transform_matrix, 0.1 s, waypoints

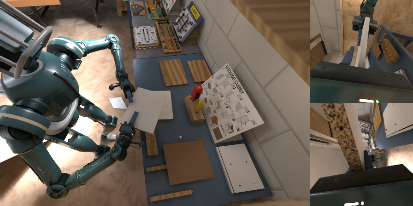R 464 -44 1028, 22 98 0, -1 0 -100, 16. L 426 27 1031, 46 -89 0, 0 1 -100, 42. Base. Camera 595 -387 1712, -5 53 -85, 99 11 1
right matrix: 0.976 -0.007 0.218 0.464 -0.218 -0.002 0.976 -0.044 -0.007 -1.000 -0.004 1.028; gripper: 0.016
left matrix: -0.886 0.005 0.464 0.426 -0.464 0.007 -0.886 0.027 -0.007 -1.000 -0.004 1.031; gripper: 0.042
base: 0.000 0.000 0.000

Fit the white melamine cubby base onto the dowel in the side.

right matrix: 0.976 0.001 0.218 0.464 -0.218 0.008 0.976 -0.044 -0.001 -1.000 0.008 1.030; gripper: 0.000
left matrix: -0.882 0.015 0.471 0.416 -0.471 0.004 -0.882 0.048 -0.015 -1.000 0.003 1.030
base: 0.001 0.000 0.000
